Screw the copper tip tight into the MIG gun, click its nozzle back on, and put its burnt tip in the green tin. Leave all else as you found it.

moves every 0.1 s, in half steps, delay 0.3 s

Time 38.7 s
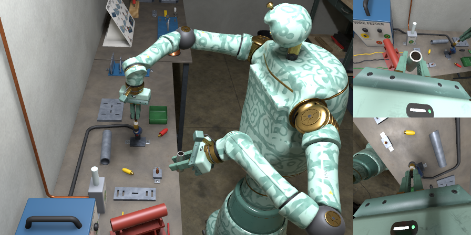C538 R470711512500600499400500505008e515649570 L506689431420557519523500597024e599673370

R501490504500396500500
R501490504500394500500
R499490504500402500500
R499490504500438502500
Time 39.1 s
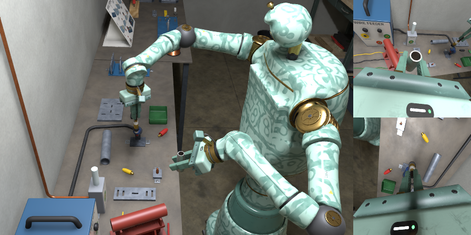C538 R470711512500600500424500434008e515647569 L506689431420557519523500597024e599673370

hold
hold
hold
R499492504502542500511
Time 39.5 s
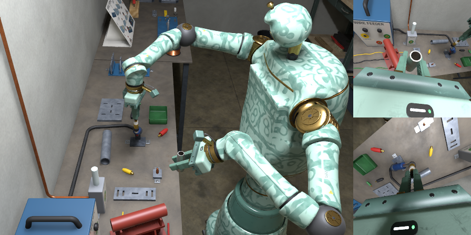C538 R470711512501600500480500402008e515645569 L506689431420557519523500597024e599673370

R499494504502584500500
R502498500500602502500
R500502500500604502500
R500502500500604500500
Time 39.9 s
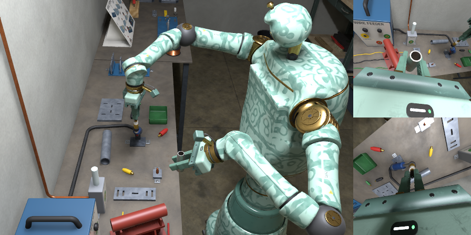C538 R470710513501600500471500404019e515645569 L506689431420557519523500597024e599673370

R500502500500602500500
R502500500500602500500e499514504
R502500500500602500500
R502500500500602500500
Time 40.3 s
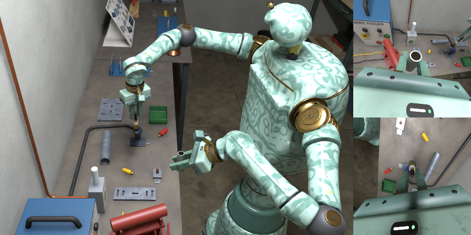C538 R470710513500600500413500451019e515646569 L506689431420557519523500597024e599673370

R500498500500604500500
R500498500500602500500
R502498500500596500500
R502500500500562500500
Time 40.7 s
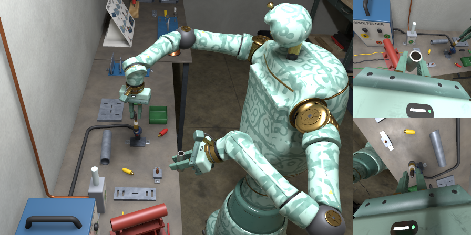C538 R470711513500600500401500514019e515649569 L506689431420557519523500597024e599673370

hold
hold
hold
R502498500500460502481
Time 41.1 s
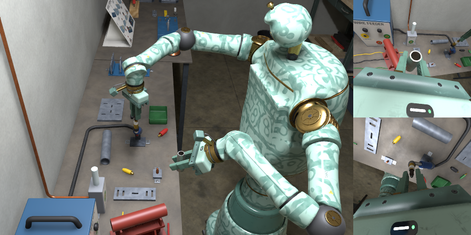C538 R470711513500600500436500577019e515650570 L506689431420557519523500597024e599673370

R501498502500422502500
R500498502500406500500
R500498500502406500500
R500498500500406500500
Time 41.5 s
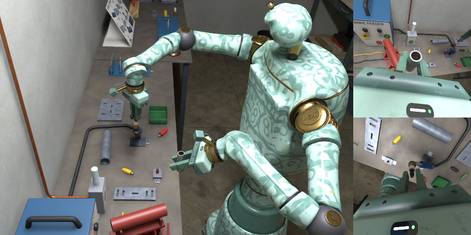C538 R470711512500600500429500570009e515650570 L506689431420557519523500597024e599673370

R502498500500406500500
R501496502500406500500
R502496500500404500500
R502496500500404500500
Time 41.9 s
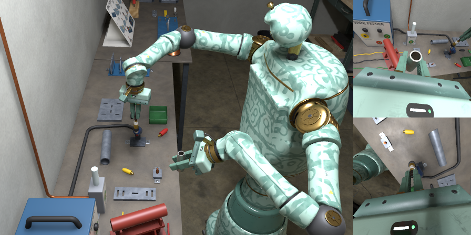C538 R470711512500600500400500508008e515648569 L506689431420557519523500597024e599673370

R502496500500406500500
R502496500500406500500
R502496500500412500500
R500498500500444500500
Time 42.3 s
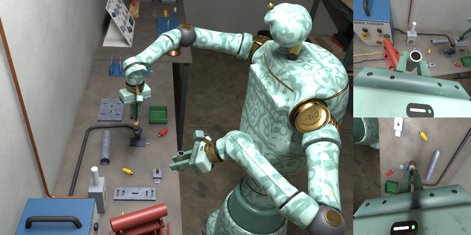C538 R470710512500600500418500442008e515646569 L506689431420557519523500597024e599673370

R500498500500478500500
hold
hold
R503478505500518500500
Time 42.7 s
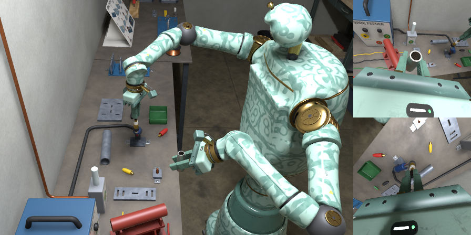C538 R470710512500600500464500407008e515644569 L506689431420557519523500597024e599673370

R505460512500538500500e502490515
R513464538500556500500e507490545
R524482568500570500500e514490576
R528498587494576507500e523498605
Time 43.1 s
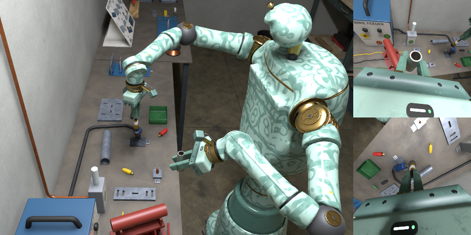C538 R470708513500600500461500408008e515644569 L506689431420557519523500597024e599673370

R530514594488580514500e535520624
R528528594483580520500
R526538587475580525500
R521550580470578528500
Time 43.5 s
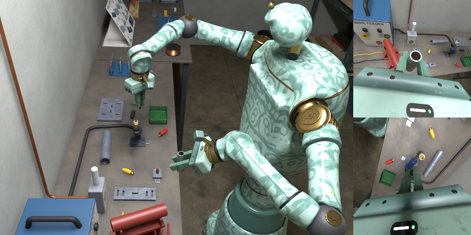C538 R473704525497600499423497436008e518642584 L506689431420557519523500597024e599673370

R520558575465578524500
R519564573459576523500
R519566573455574522500
R519564573450572518500
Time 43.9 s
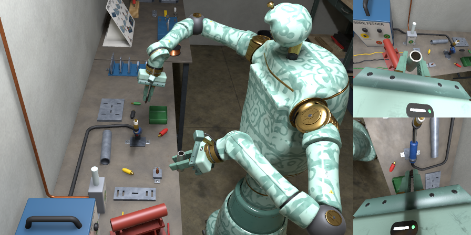C538 R478711544476596489404475491008e530651611 L506689431420557519523500597024e599673370

R517564572446570517500
R517562570442564517500
R517558566443556515500
R516540545459536508500e549510518
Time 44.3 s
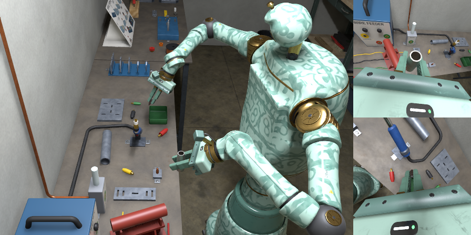C538 R482725559453585478420469550008e549663629 L506689431420557519523500597024e599673370

R510522525479518503500e533516510
R503514513491508502500e523522506
R504514509493506502500e524526504
R505512512491506502500e524528502
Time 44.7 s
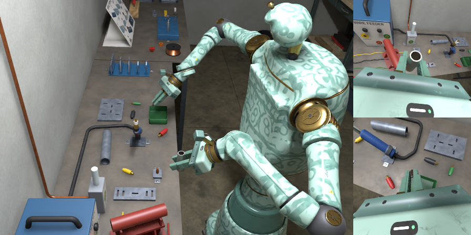C538 R485737572436570470448489585008e565666637 L506688431420557519523500597024e599673370

R505510514491506502500e528526503
R505512514493506502500e527528500
R503512513493506502500e527526500
R503512513491506502500e525524500
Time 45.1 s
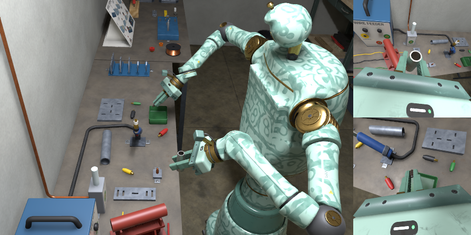C538 R486739575433568469453494588008e570671637 L506688431420557519523500597024e599673370

R506514518493506502500e523518500
R507516520e520512501
R506514516e515510500
Re506506500
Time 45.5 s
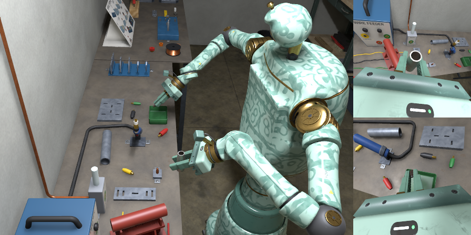C538 R486742578431565468457499590008e575676638 L506689431420557519523500597024e599673370

R501500502
hold
hold
R500514500
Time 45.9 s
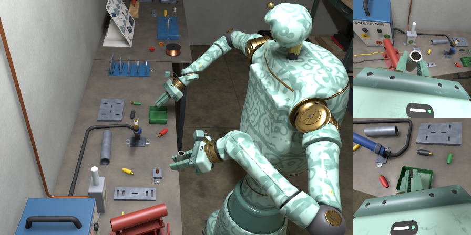C538 R487745581430564468458500591008e578678638 L506688431420557519523500597024e599673370

R500536500e509542488
R500552500e515560481
R500558498e516562477
R500548498e512550478
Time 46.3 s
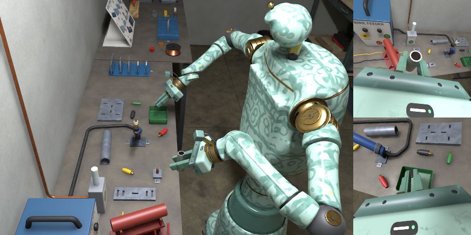C538 R488746581430564468458500591008e578679638 L506688431420557519523500597024e599673370

R502536499e510536484
R502520500e507520489
R502508500e503508497
hold
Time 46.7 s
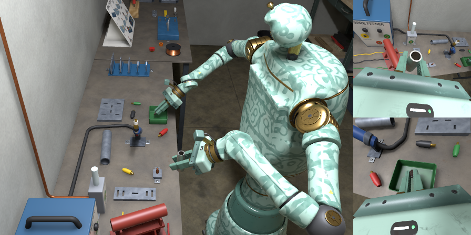C538 R487757581430564468458500591008e581691633 L506688431420557519523500597024e599673370

hold
R500498500500500500520
R500500500
hold
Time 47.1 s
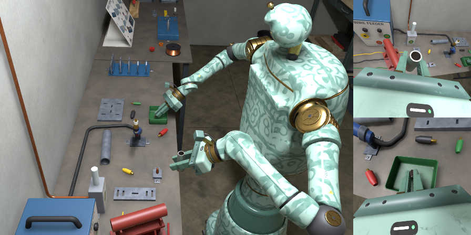C538 R488760581430564468458500591008e582693632 L506689431420557519523500597024e599674370

hold
R502494500
R507474504e513488507
R516450504e524480512
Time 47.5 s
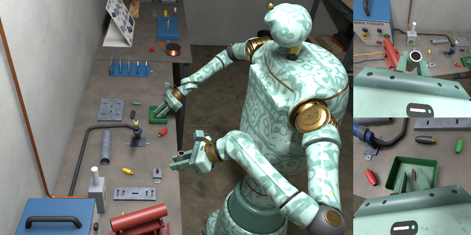C538 R488760581430564468458500591028e582693632 L506688431420557519523500597024e599673370

R525426498501498496500e524462520
R529414483504496493500e508446525
R528434447510494484500e474462514
R526464414514494477500e445504490
